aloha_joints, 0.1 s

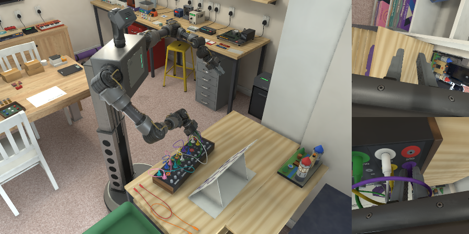R joints 40 4 -89 79 1 -79 94, 515 29 880, 64 -5 -77, 11 99 3, 10. L joints 69 78 -82 109 -36 -27 -4, 571 500 1127, 71 0 -70, 66 -34 67, 24. Torso joints 924. Base. Camera 755 -1297 2115, -23 75 -62, 96 28 -2
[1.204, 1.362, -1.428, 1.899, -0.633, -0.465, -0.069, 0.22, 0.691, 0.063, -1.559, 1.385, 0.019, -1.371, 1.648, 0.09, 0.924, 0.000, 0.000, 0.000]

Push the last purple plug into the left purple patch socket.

[1.206, 1.357, -1.427, 1.890, -0.635, -0.461, -0.071, 0.22, 0.677, 0.056, -1.548, 1.350, 0.011, -1.341, 1.642, 0.00, 0.924, 0.000, 0.000, 0.000]
